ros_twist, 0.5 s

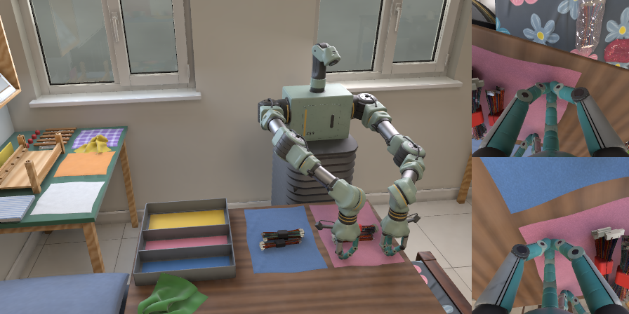R 635 -65 17, 0 0 -100, -69 72 0, 0, tips 0 -6 148, 3 3 148, -7 2 148. L 639 106 16, 0 0 -100, 72 69 0, 0, tips 0 6 148, 2 -3 148, -8 -2 147. Base. Camera 1656 -543 973, -88 10 -47, 12 99 -2

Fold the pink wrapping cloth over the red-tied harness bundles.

right_twist: {linear: {x: 0.002, y: 0.000, z: 0.024}, angular: {x: 0.00, y: 0.00, z: 0.00}}
right_gripper: {position: 0.022}
right_thumb: {thumb_x: 0.000, thumb_y: 0.000, thumb_z: 0.000}
right_index: {index_x: 0.000, index_y: 0.000, index_z: 0.000}
right_middle: {middle_x: 0.000, middle_y: 0.000, middle_z: 0.000}
left_twist: {linear: {x: 0.001, y: 0.001, z: 0.025}, angular: {x: 0.00, y: 0.00, z: 0.00}}
left_gripper: {position: 0.020}
left_thumb: {thumb_x: 0.000, thumb_y: 0.000, thumb_z: 0.000}
left_index: {index_x: 0.000, index_y: 0.000, index_z: 0.000}
left_middle: {middle_x: 0.000, middle_y: 0.000, middle_z: 0.000}
cmd_vel: {linear: {x: 0.000, y: 0.000}, angular: {z: 0.000}}
